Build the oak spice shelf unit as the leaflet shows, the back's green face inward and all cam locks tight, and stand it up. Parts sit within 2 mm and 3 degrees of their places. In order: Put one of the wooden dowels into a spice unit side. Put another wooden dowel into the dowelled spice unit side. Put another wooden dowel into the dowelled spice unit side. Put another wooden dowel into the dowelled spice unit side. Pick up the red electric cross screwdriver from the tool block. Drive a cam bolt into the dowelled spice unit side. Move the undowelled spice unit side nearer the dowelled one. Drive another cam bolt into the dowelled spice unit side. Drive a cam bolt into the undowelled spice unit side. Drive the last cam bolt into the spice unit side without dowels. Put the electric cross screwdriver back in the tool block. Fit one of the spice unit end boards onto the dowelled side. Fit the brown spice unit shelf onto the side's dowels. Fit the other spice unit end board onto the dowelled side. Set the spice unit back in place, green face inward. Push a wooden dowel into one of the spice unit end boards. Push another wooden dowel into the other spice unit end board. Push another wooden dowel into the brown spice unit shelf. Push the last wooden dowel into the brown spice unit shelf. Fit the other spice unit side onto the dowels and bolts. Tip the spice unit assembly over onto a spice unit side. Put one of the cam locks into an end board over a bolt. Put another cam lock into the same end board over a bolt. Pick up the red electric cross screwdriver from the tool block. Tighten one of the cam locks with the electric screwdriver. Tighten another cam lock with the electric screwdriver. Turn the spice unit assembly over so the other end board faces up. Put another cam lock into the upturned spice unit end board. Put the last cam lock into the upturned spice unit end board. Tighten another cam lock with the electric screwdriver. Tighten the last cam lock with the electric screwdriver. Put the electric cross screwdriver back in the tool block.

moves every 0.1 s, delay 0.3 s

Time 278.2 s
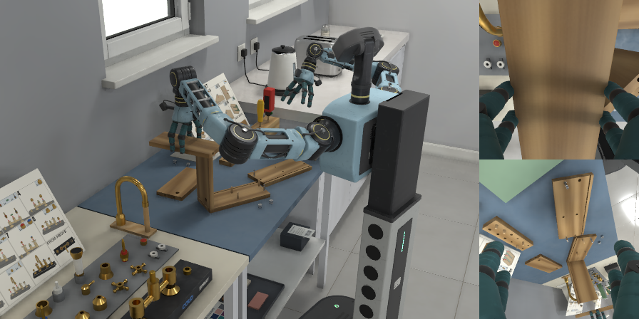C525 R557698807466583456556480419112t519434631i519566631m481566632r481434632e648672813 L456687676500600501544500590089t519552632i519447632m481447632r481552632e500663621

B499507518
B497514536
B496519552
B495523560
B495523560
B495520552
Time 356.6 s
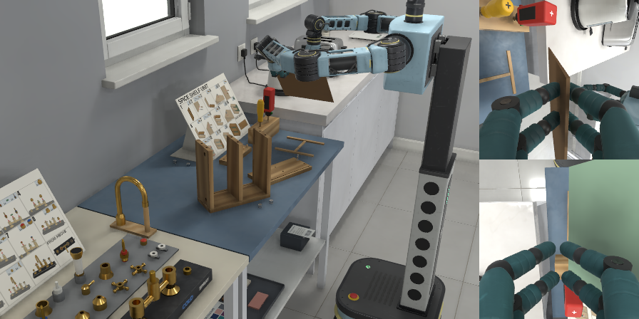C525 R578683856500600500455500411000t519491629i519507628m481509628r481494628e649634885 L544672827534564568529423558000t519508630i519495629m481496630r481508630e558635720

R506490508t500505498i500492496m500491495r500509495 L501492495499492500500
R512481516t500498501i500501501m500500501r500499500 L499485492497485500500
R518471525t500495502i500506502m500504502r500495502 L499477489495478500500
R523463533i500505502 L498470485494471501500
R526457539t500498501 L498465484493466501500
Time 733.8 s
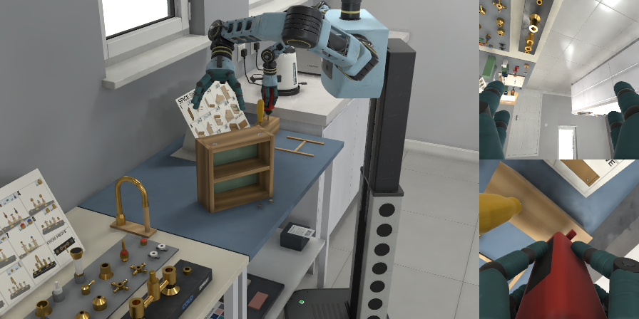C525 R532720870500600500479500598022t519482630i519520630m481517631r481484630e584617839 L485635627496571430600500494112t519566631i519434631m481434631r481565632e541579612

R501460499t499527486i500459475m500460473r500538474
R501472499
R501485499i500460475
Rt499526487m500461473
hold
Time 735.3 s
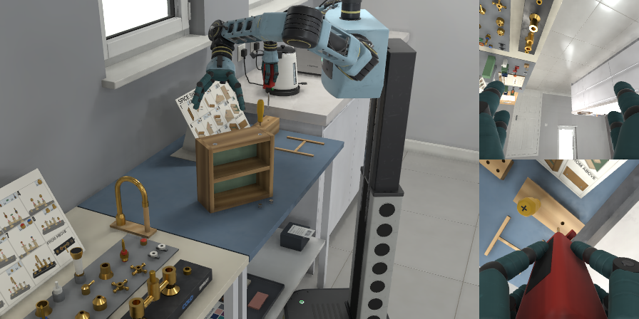C525 R532690866500600500479500598021t519482630i519519630m481517630r481484630e599611837 L485635627496571430600500494112t519566631i519434631m481434631r481565632e541579612

R499429475e500499500
R498432472499502499500
R498443464499502500500
R497456455e495493501
R495473442500502500500e496491501
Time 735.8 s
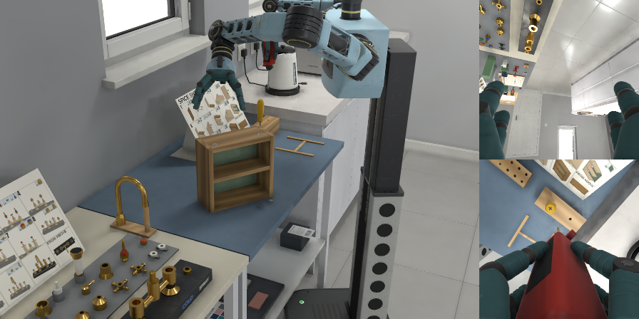C525 R531661857500600501482499598021t519482630i519519630m481517630r481484630e605610835 L486635627496571430600500494112t519566631i519434631m481434631r481565632e541579612

R494486432500502499500e492495503
R493494426
R494497424499502500500
R494499423
R494499423499502500500
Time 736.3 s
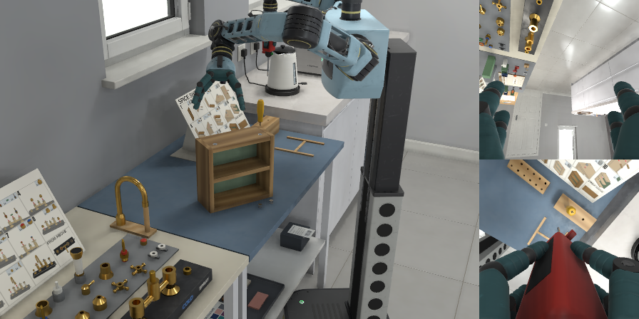C525 R529645838500600502485498599021t519482630i519519630m481517630r481484630e604608835 L486635627496571430600500494112t519566631i519434631m481434631r481565632e541579612

R494499423
R494499423499502499500
R494499423
R494499423498502500500
R494499423
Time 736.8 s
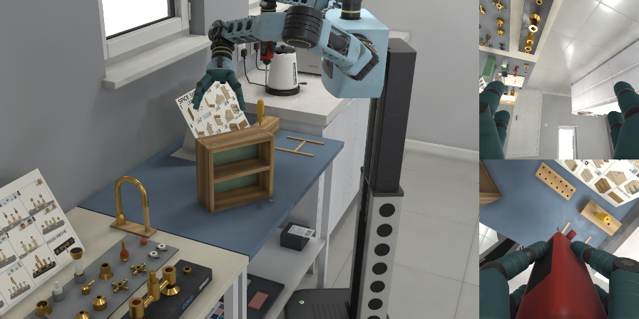C525 R526644806500600502487498599021t519482630i519519630m481517630r481484630e592608838 L486635627496571430600500494112t519566631i519434631m481434631r481565632e541579612

R494499422499502500500e416501478
R495499422499502500500
R495498422
R495498422499502500500
R495499422
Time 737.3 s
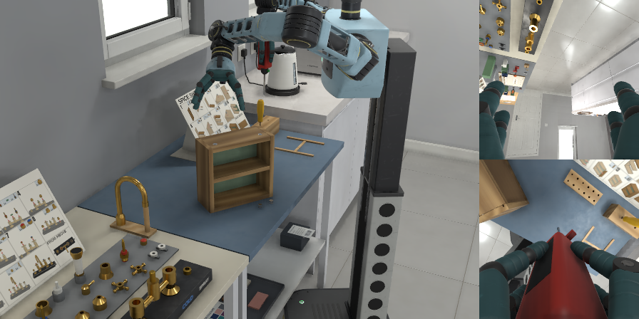C525 R523644774500600502490498599021t519482630i519519630m481517630r481484630e561610836 L485635627496571430600500494112t519566631i519434631m481434631r481565632e541579612

R495499423499502500500e441488439
R495499426i501460475m501460472r501538474e452485438
R496500436
R498501448499501501500
R499506465
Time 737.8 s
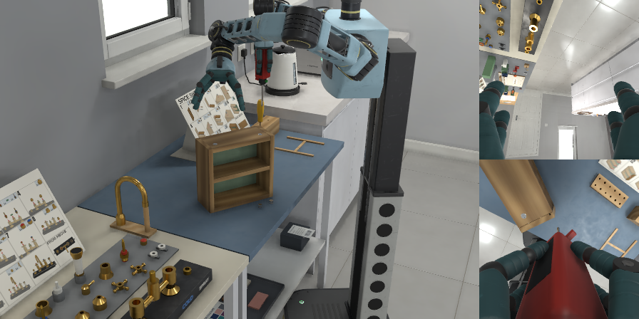C525 R520644742501600502493498600021t519482630i519519630m481517630r481484630e529607814 L485635627496571430600500494112t519566631i519434631m481434631r481565632e541579612

R500511480
R501515492
R501516498
R502511500
hold
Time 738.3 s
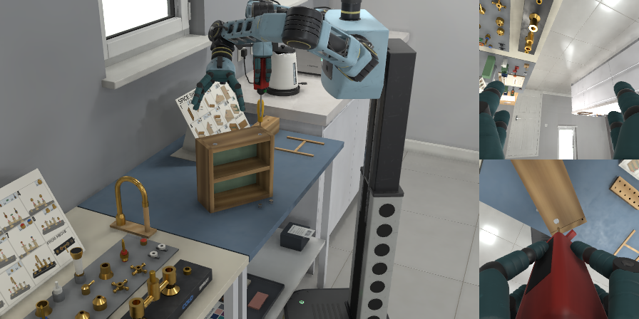C525 R518646721500600502494498600021t519482630i519519630m481517630r481484630e518604796 L485635626496571430600500494112t519566631i519434631m481434631r481565632e541579612

hold
hold
R501499501
R501499501
R501503501
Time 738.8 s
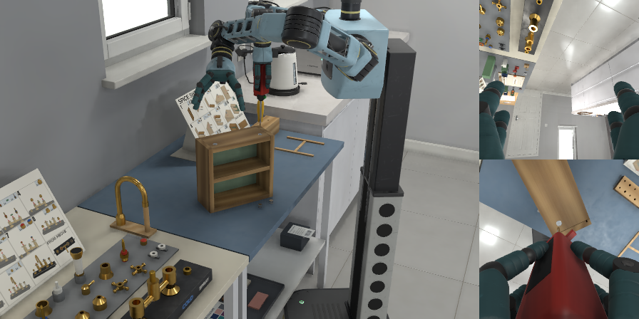C525 R518651721500600502494498600021t519482630i519519630m481517630r481484630e518606795 L485635626496571430600500494112t519566631i519434631m481434631r481565632e541579612

R501509502
R502516502t499525488i501460475m501460472r501538474
R501521503i501460475m501460472r501538474
R502520502500500499500i501460475m501460472r501538474
R501515502i501460475m501460472r501538474
R502509501i501460475m501460472r501538474
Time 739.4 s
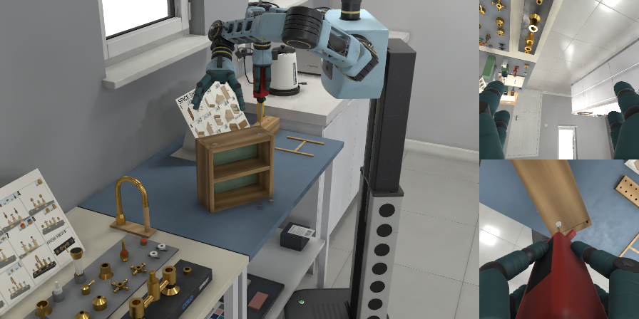C525 R518654721500600502494498600021t519482630i519519630m481517630r481484630e518608796 L485635627496571430600500494112t519566631i519434631m481434631r481565632e541579612

R501506501i501460475m501460472r501538474
R502505501i501460475m501460472r501538474
R502504500i501460475m501460472r501538474
R502503500i501460475m501460472r501538474
Ri502460475m501460472r501538474
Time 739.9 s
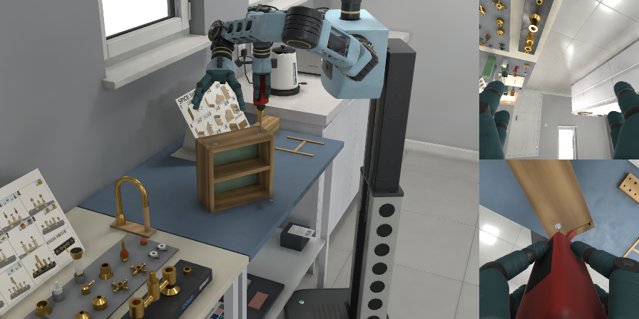C525 R518661721501600502494498600021t519482630i519519630m481517630r481484630e518611797 L485635627496571430600500494112t519566631i519434631m481434631r481565632e541579612

R501503501i502460475m501460472r501538474
Ri502460475m501460472r502538474
R501504501i502460475m502460472r502538474
R501505501i502460475m502460472r502538474
R501505501i502460475m502460471r502538474
